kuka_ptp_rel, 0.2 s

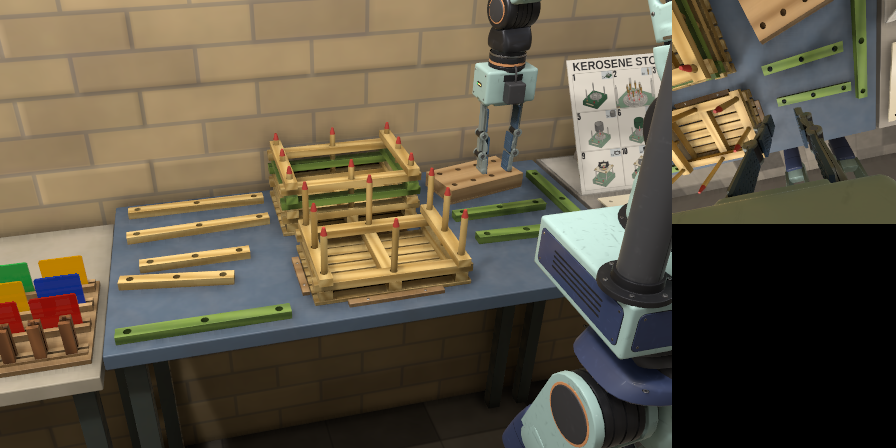R joints -13 22 -3 121 2 37 9, 425 77 174, 0 0 -100, 0 -100 0, 37. Torso joints 399. Base. Camera -641 627 726, 84 -19 -51, -22 -97 -1

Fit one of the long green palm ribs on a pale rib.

PTP_REL {A1 5.51, A2 3.35, A3 -0.45, A4 -1.77, A5 0.65, A6 -1.57, A7 -6.41}
